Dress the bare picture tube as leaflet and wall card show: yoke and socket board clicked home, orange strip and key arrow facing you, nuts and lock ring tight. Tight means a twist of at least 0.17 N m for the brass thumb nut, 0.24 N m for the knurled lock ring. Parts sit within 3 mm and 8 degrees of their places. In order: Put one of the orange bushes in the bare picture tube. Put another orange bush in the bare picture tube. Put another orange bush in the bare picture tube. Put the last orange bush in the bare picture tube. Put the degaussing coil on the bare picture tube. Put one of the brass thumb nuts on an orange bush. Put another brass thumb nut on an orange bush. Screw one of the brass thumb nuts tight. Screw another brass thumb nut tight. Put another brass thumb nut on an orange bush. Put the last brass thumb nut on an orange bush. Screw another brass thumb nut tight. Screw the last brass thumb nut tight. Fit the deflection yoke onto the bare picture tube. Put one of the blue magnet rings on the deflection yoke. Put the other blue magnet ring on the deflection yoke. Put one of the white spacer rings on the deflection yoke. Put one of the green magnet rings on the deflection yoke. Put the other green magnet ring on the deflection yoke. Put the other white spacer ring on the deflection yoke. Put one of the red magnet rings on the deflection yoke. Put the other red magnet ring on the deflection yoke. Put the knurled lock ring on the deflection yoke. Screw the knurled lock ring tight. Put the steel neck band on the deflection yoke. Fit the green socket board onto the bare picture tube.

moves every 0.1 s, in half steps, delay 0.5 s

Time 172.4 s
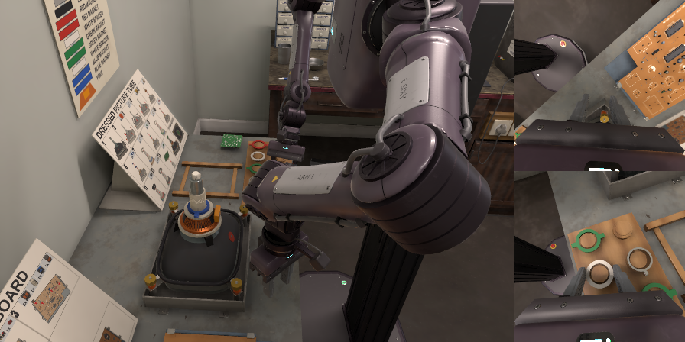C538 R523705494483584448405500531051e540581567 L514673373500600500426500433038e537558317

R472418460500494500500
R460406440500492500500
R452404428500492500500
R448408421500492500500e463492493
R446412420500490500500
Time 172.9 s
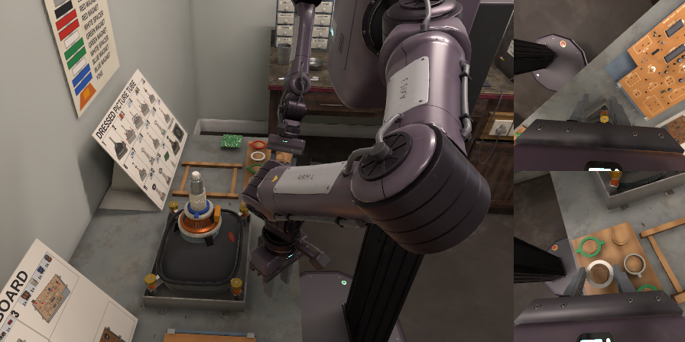C538 R522695492484584448405500530051e542574570 L514673373500600500426500433038e537558317

R444414417500490500500
R442416416500492500500
R441420414500492500500
R442422413500492500500
R441424411500492500500
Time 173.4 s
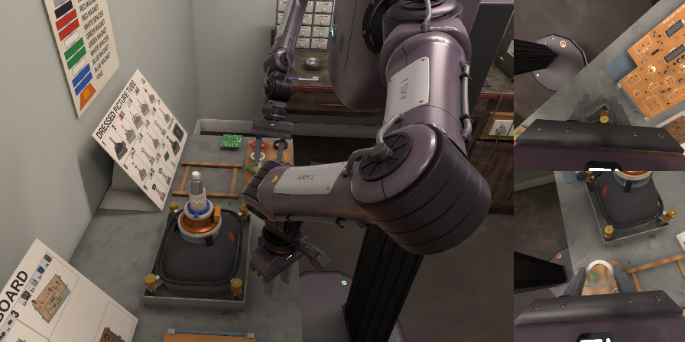C538 R508669472488584447402499522051e536569570 L514673373500600500426500433038e537558317

R439428410500492500500
R438430409500492500500
R438436409500492500500
R438446411500492500500
R447464422500494500500e444478417
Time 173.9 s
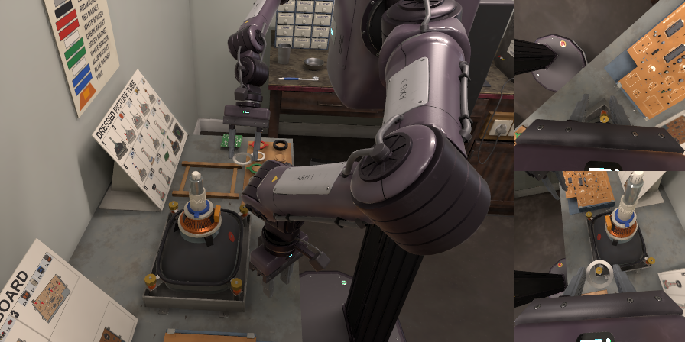C538 R491647448492584446401500514051e513572557 L513673373500600500426500433038e537558317

R458484439500496500500
R475504463499496501500
R490514485
R500510500
R502502504
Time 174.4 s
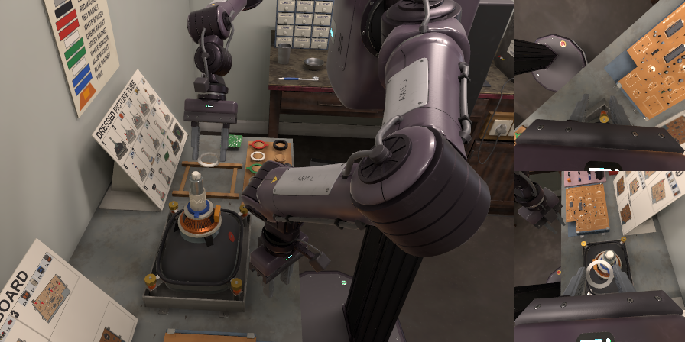C538 R475632425496584446400500507051e495570538 L513673373500600500426500433038e537558317

hold
hold
R501508501506500500500
R500518503511500500500
R501528501514500500500
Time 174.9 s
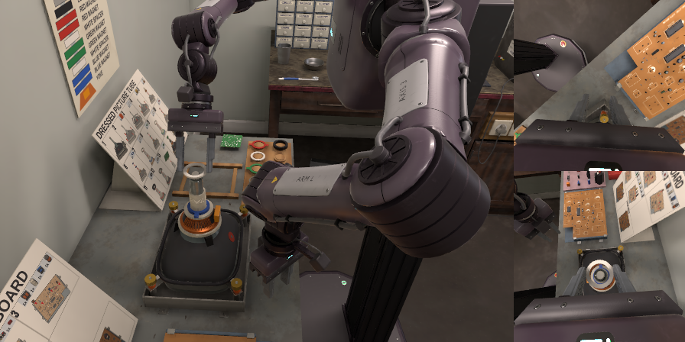C538 R470633418497584446400500505051e490569528 L514673373500600500426500433038e537558317

R501536501517500499500
R503540500514500500500
R503538500511500500500
R503530503508500500500
R503520503506500500500
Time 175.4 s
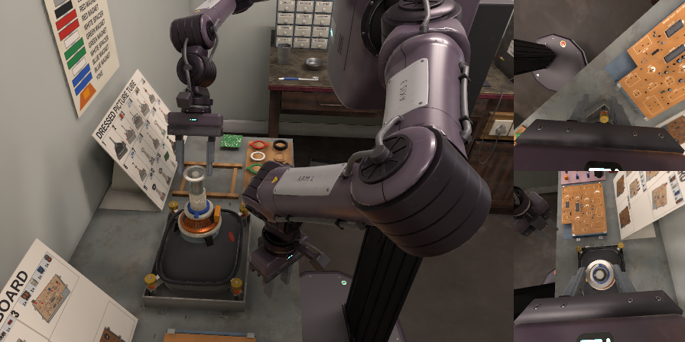C538 R470638418498588452400500505051e488568524 L514673373500600500426500433038e538558317

R503510503
hold
hold
hold
hold
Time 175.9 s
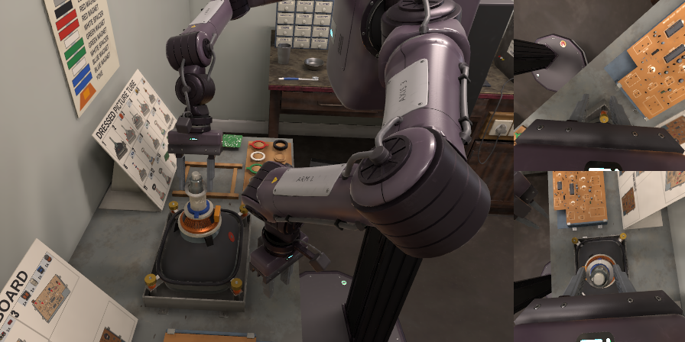C538 R470647418498592461400500505051e487570516 L514673373500600500426500433038e537558317

hold
R502498504
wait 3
R503500503
R503502503
R503502506
R503502508
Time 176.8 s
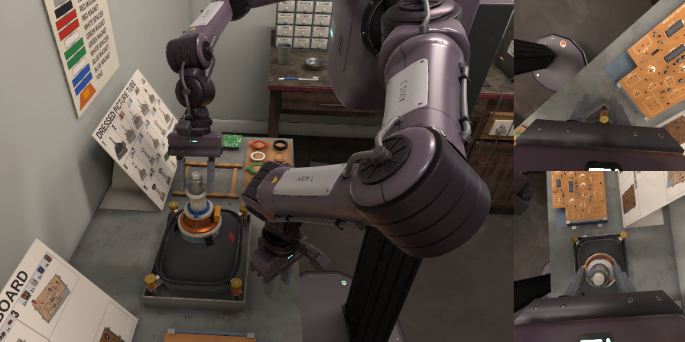C538 R470647418498592461400500505051e487570516 L514673373500600500426500433038e537558317

R502502507494500500500
R502506504487500502500
R503512503479500502500
R503520500473500502500
R503528500482500502500
R501534501
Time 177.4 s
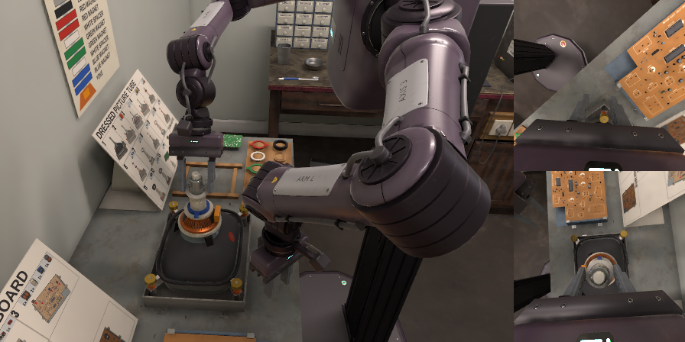C538 R470648419498591460400500505051e487571518 L514673373500600500426500433038e537558317

R501532501
R501522501
R501510501
R503502503
hold
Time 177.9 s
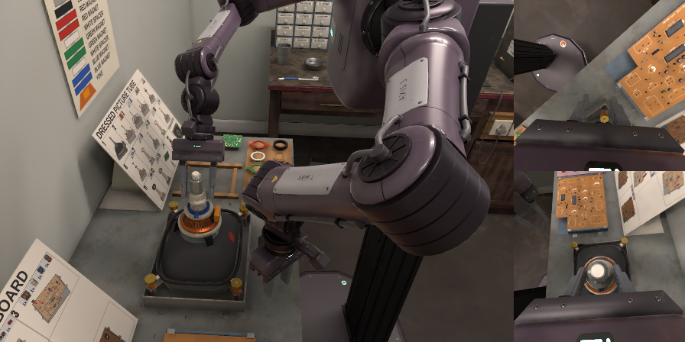C538 R470655419497584446400500505051e492577526 L514673373500600500426500433038e537558317

hold
R501498501499500499510
hold
hold
hold
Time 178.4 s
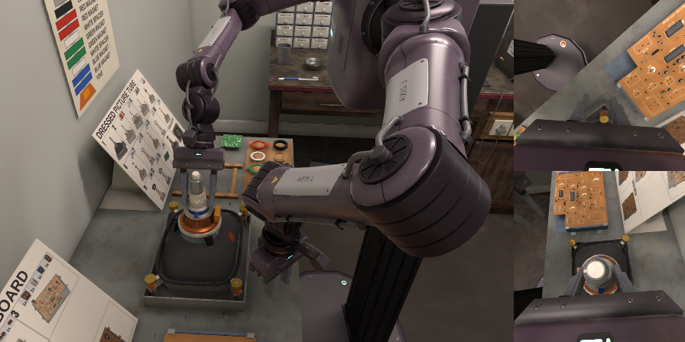C538 R470658419497584446400500505051e493579525 L514673373500600500426500433038e537558317

hold
R503498503
hold
hold
R503496514
